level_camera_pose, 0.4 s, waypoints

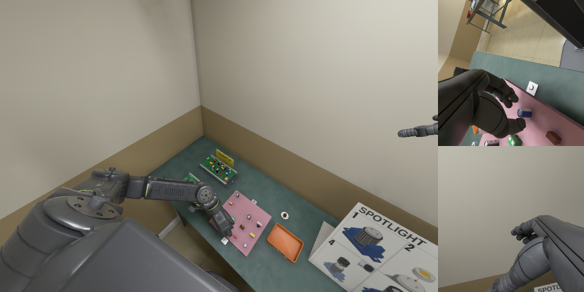R 350 176 212, -27 68 68, 93 1 36, 81, tips 13 -10 103, 18 89 104, 3 90 105, -11 90 102, -24 88 86. L 27 711 216, 29 95 14, -45 0 89, 24, tips 13 -21 104, 20 -57 105, 5 -57 106, -8 -34 56, -18 -33 51. Base. Camera 757, 0 72 69, 100 0 0
R588544303473568568593501536081t500500500i500500500m500500500r500500500l500500500 L507678304529595514455500589024t500500500i500500500m500500500r500500500l500500500 B500500500

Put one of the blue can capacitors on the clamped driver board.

R587544303472568568593501537081 L507681304529595514456500590011t500493500i500506500m500509499r500500499l501500500
